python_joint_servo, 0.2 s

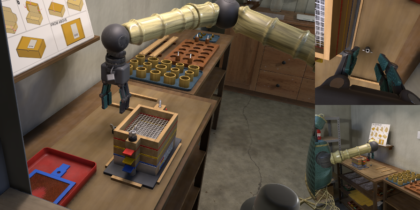R joints 102 17 79 81 -77 -85 -28, 824 67 130, 0 0 -100, 100 0 0, 54. Torso joints 547. Base. Camera 357 951 675, 30 -83 -48, -93 -37 6
arm.servo_j([1.786, 0.294, 1.381, 1.406, -1.348, -1.486, -0.488])
arm.gripper.move(0.054)
torso.move(0.547)
base.move(0.000, 0.000, 0.000)

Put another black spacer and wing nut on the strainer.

arm.servo_j([1.745, 0.295, 1.355, 1.415, -1.381, -1.439, -0.487])
torso.move(0.548)
